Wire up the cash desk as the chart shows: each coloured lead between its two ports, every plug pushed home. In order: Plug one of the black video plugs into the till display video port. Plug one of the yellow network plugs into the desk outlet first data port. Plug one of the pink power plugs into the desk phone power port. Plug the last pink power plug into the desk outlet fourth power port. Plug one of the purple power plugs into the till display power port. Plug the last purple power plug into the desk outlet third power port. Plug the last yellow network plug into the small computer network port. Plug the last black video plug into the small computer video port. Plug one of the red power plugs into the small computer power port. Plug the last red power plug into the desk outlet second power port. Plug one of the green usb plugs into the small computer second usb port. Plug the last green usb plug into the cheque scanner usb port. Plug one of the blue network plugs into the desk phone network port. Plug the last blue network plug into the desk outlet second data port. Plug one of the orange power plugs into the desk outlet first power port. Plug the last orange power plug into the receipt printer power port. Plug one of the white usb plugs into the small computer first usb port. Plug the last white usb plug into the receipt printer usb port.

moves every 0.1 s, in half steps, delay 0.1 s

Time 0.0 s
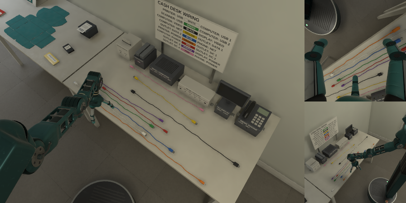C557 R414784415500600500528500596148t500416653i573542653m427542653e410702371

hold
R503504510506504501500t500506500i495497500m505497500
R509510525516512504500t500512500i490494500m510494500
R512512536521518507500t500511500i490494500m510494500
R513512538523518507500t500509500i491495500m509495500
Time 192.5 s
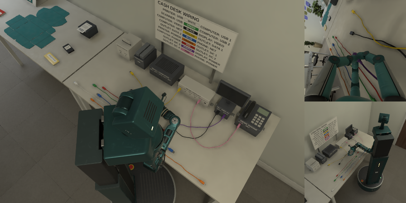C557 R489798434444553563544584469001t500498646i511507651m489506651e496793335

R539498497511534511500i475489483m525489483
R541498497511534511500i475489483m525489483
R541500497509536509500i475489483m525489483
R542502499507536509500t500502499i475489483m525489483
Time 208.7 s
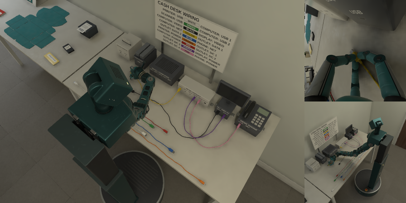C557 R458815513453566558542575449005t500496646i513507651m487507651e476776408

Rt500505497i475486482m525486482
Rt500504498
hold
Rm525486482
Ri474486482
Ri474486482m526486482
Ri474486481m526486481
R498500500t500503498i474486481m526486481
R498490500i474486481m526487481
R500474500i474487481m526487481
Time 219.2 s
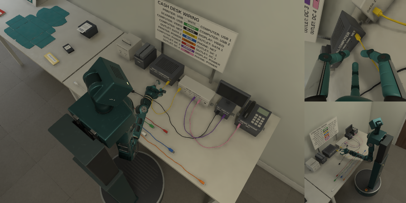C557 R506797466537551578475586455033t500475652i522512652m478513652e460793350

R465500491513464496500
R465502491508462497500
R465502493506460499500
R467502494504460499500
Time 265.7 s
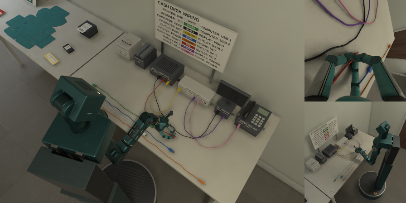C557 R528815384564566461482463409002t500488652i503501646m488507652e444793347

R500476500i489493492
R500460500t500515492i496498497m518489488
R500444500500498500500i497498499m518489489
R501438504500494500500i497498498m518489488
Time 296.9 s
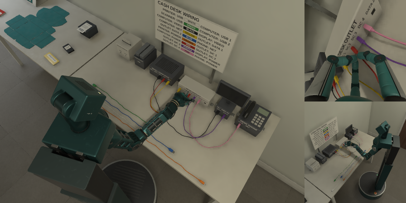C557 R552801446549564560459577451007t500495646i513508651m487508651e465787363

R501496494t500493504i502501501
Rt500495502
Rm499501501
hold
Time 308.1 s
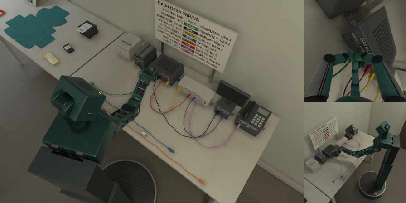C557 R498805498545570556589465471010t500484652i506504648m486508652e463767400

R503500504m507493496
R503500506m507493496
R505498507m507493496
Rt500507496i498499498m509492494
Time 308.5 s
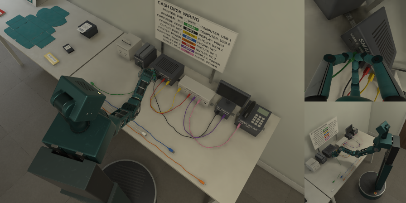C557 R498805499545570556589466471010t500484651i506504648m486508652e463766401

Rt500509496i496498497m511491493
Rt500511495i494497496m513490492
Rt500513494i494496496m515489491
R502502502t500517491i491495493m520486486
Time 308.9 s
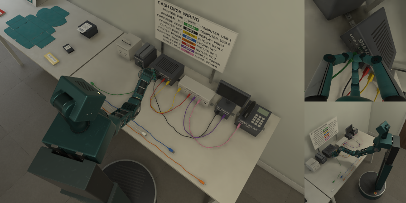C557 R499805500545570556589466471006t500484651i502501645m486508651e464766401

R502504502t500525484i483490485m530480475
R504504502t500526484m532480474
R503504504t500527483i489494492m533479473
R507500507i499500502m533479473
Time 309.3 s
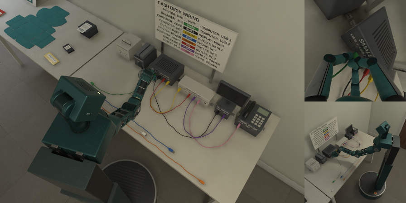C557 R499806500545570556589466471013t500486651i487493633m487508651e464766401

R509502509i501501503m532479474
R509502509t500527483i500500502m534480472
R509500509
hold
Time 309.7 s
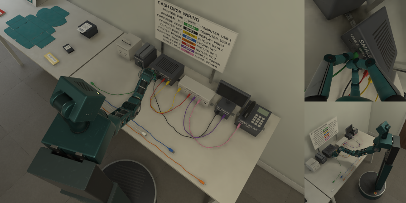C557 R499806500545570556589466471014t500486651i485492633m487508651e464765402

hold
hold
hold
hold
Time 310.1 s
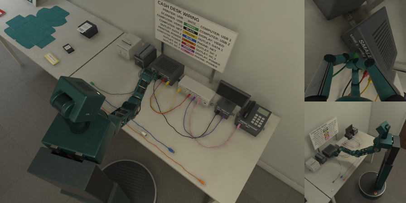C557 R499806500545570556589466471014t500486651i485491633m487508651e464764402

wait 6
R507500507502500498500
hold
hold
hold
Rt500528483i500500501m535480472
hold
hold
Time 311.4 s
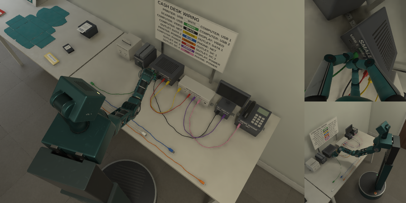C557 R499806500545570556589466471014t500486651i485491633m487508651e464765402

R509500507i500500499m535480471
hold
hold
hold
hold
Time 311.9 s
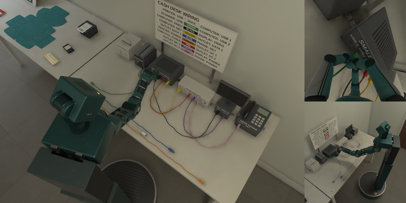C557 R499806500545570556589466471014t500486651i485492633m487508651e464765402

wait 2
R509500509
R511500509
R513500512
R514500514
hold
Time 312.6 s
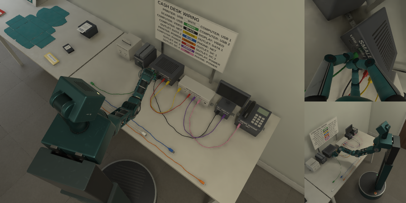C557 R499806500545570556590466471014t500486651i485491633m487508651e464764403

R511502509
hold
hold
R511500509
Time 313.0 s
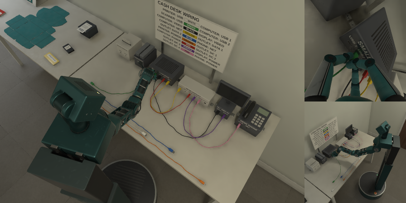C557 R499806501545570556589466471014t500486651i485492633m487508651e465763403

R513502512
hold
hold
hold
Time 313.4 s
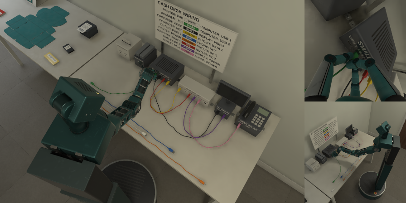C557 R499806501545570556590466472014t500486651i485491633m487508651e465763403

R505500505t500525485i502501504m533481475
R498500500t500513493i514508512m520489488
R498502500t500499500i527516518m502499499
Rt500494501i531518518m496502501
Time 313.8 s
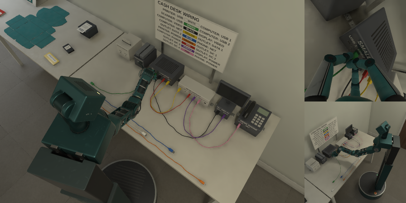C557 R499806501545570556589466471014t500486651i486492634m487508651e464764403

R498500502t500494501i530517514m495503501
Rt500495501i514508505
R498496502t500498500i510506503m497502500
R498494500i509505503
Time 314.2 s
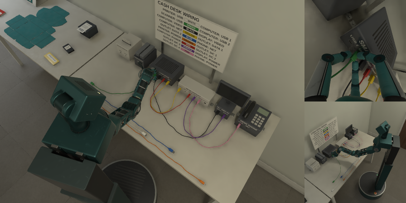C557 R499806500545569556589466471021t500479653i513508651m482510653e464765402

R495488493t500501500i509505503
R490484485i509505502m501500500
R479482471i506503501
R470480464i498499499
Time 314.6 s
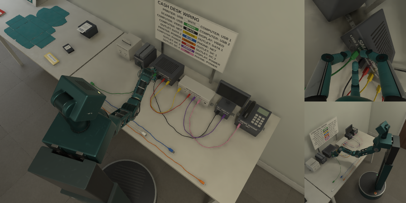C557 R497804499545569556589465471028t500479652i521512653m481511652e463767400

R470478470i496497499
R476476485
R487486494
R494494499
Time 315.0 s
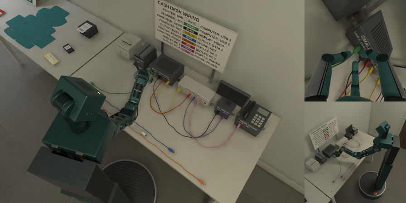C557 R492799493545569556589466471026t500479653i519511653m482511652e460772396

hold
hold
R478496479500498500500t500498500i501501500m499501500
R455492456500494500500
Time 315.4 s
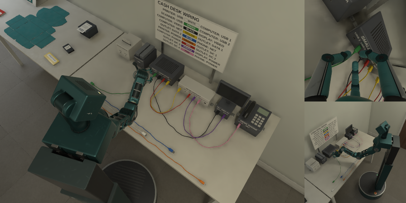C557 R491799493545569556589465471025t500479653i519511653m482511652e459772396

R431494443500484500500
R417496439500474500500
R411500440500468500500
R409500442500466500500
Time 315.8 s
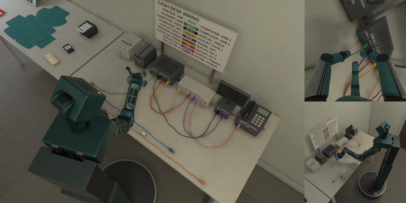C557 R480797484540569560591466478028t500477653i520511653m481511653e454780387

R406500444500466500500
R406500444500466498500
R406502444500466500500
R408502444498466500500
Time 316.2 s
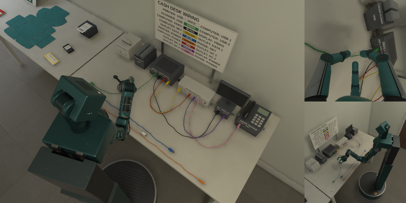C557 R458797470524568569594465503028t500477653i520511653m481511653e448786377

R408500444500466500500
R406500444500466500500
R406500444500466500500
R408500444500468500500
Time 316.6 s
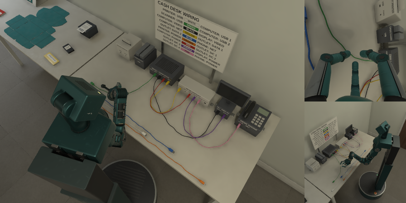C557 R438797458507568573590464525028t500477653i520511653m481511653e443790368

R408502444500468500500
R408502444500466502500
R410500444500466502500
R410500446500466500500
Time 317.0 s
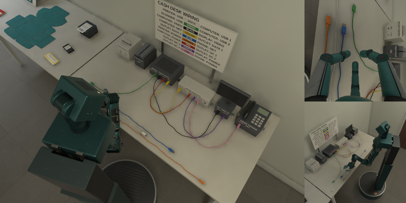C557 R418797446489568572581464546029t500477653i520511653m481511653e440791360

R408500446500466500500
R408500446500466500500
R410500444500468500500
R408500444500468502500
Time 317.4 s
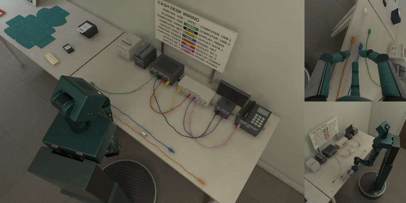C557 R401797436475568569570464562029t500477653i520511653m481511653e437792356

R408500446500466502500
R408500446500466502500
R408500446500466500500
R408500446500466500500
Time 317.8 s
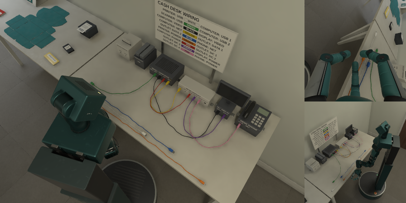C557 R381797424459568561553463576029t500477653i520511653m481511653e435792354

R410500448500466502500
R410500446498466502500
R408498446500466500500
R408498446500466500500
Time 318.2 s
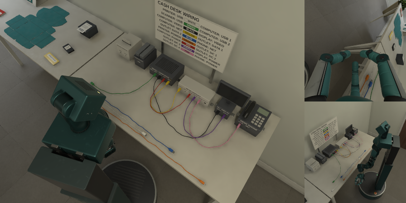C557 R362797412446568550534463587029t500477653i520511653m481511653e429791357

R408500446500466502500
R408500446500466502500
R408500446500468502500
R408498448500468500500
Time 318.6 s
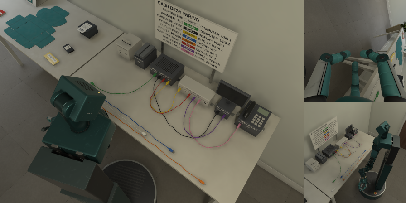C557 R339797398434567533509463592029t500477653i520511653m481511653e420789360

R408500448500466500500
R408498448500466502500
R408496446498466502500
R414492449500468500500
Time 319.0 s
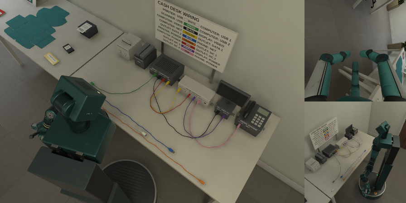C557 R319797387428567517487463592029t500477653i520511653m481511653e408784363

R434480461500472500500
R459470477500480502500
R481476490500488502500
hold
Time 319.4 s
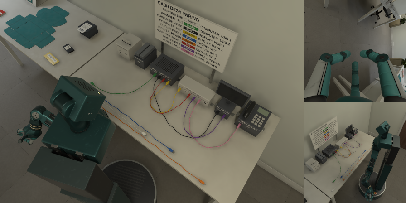C557 R305794378426567502469463588029t500477653i520511653m481511653e395777365

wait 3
R500500500
hold
R500500498
hold
hold
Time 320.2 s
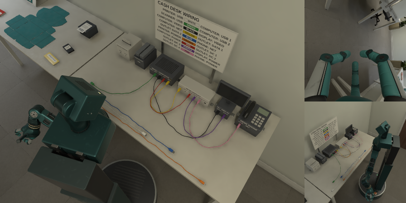C557 R304792377425567501467463587029t500477653i520511653m481511653e394776366

hold
B501500498
B504500490
B508500477
B512500464
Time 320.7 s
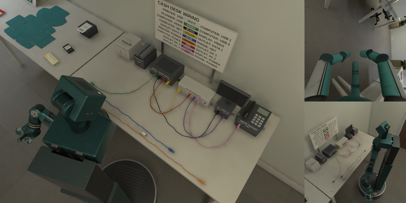C557 R305792378425567501468463587029t500477653i520511653m481511653e395777367

R503500504 B516499453
R503500504 B519499443
B522499435
B525498429
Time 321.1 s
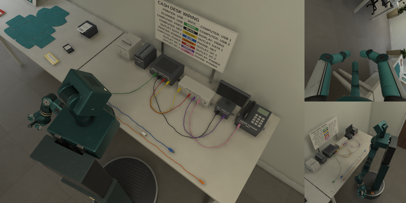C557 R317793405427567513482463591029t500477653i520511653m481511653e403777377

B527498423
R502500502 B527498421
B527498421
B528498420
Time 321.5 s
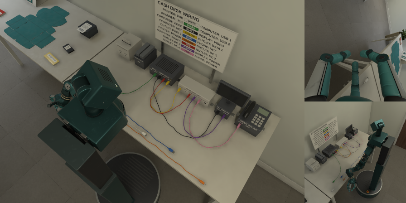C557 R343793440431567528502463593029t500477653i520511653m481511653e420777393

B527498423
B525498428
B522498435
B520499444
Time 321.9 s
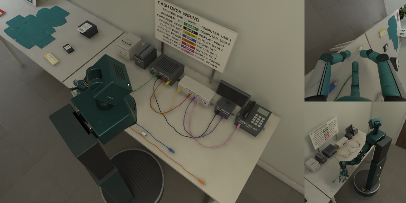C557 R371793464438567542521463591029t500477653i520511653m481511653e440776405

B516499455
B512499465
R496500498 B508499476
B505499488
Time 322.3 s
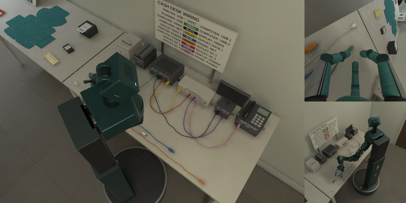C557 R396793479445567550534463586029t500477653i520511653m481511653e454776410

R496500498
hold
hold
hold
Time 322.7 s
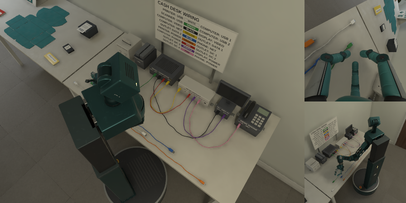C557 R397793480446567551535463586029t500477653i520511653m481511653e456777410

hold
R510524503500502500500 B500500500
R517544506500504500500
R516536504500504500500
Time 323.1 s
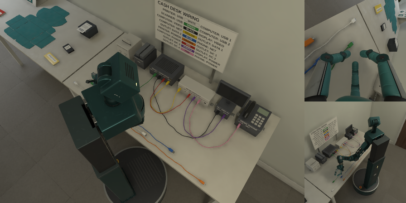C557 R398794480446567551535463586029t500477653i520511653m481511653e456777410

hold
hold
hold
hold
R478510515
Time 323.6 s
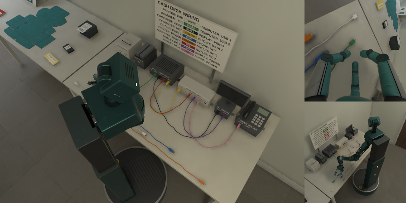C557 R400799481447567552537463585029t500477653i520511653m481511653e458778408

R456524531500498500500
R438538542
R436546546500498500500
R453550534500498500500
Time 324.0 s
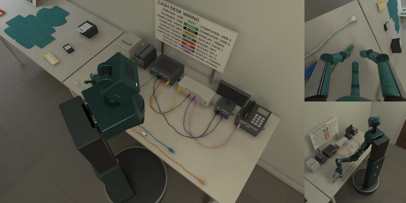C557 R390805487446567552536463586029t500477653i520511653m481511653e454774412

R476550517
R493538505
R498520502
R500510502
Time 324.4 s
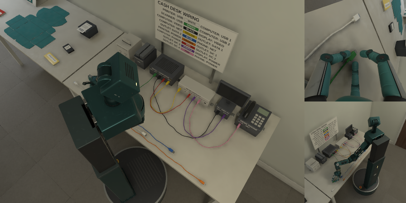C557 R385814491446567551535463586029t500477653i520511653m481511653e450770417

R500506500t500503500i497498500m503499500
R502506500t500508500i492496500m507496500
R502508500t500505500i496498500m504498500
Rt500505498i493496496m508496496
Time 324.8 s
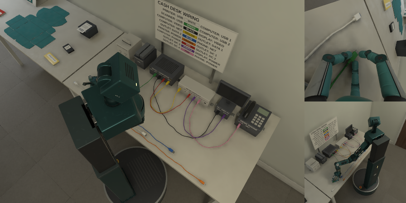C557 R385815491446567551535463586022t500482652i517510653m483510653e450770417

R500506500t500509495i487492492m514492492
R500508500t500515491i481489487m521488486
Rt500514493i485492491m520488488
Rt500514493
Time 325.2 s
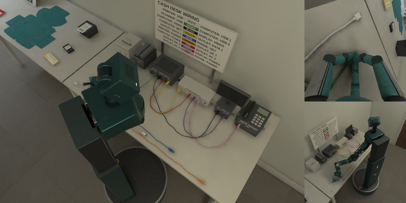C557 R385815491446566551535463586004t500485651i500500643m486508651e450770417

Ri498499500
hold
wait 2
R500498500
R500490500
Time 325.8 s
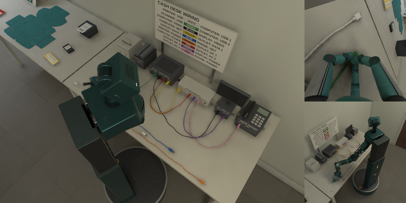C557 R385815491446566551535463586006t500485651i497498642m486508651e450770417

R500474500t500512494i502501501m516490490
R500460500t500509496i504502503m513492493
R502444500500502500500
R504436501500506500500t500507497i506504504m510494495
